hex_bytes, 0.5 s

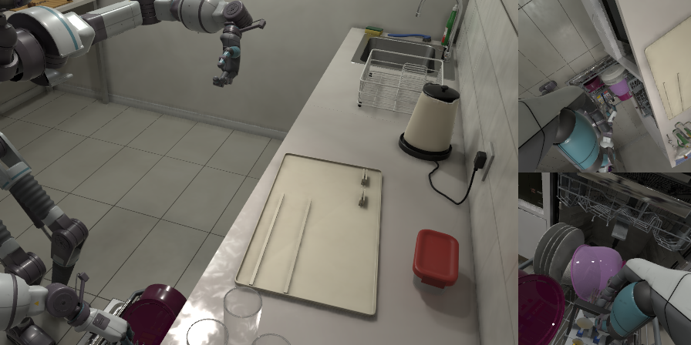R -336 1207 851, 6 98 20, 95 0 -30, 12, tips 22 42 153, 33 73 155, 6 75 155. L -83 560 1398, -27 0 -96, 0 -100 1, 29, tips 22 -34 153, 30 -82 155, 6 -83 154. Base. Camera 1699, 4 56 83, 100 -7 0

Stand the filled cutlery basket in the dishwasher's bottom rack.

800800800800800800B8D7F676D7FE7E388D801801889804800800800800800800C22800800800800800800800800800800800800
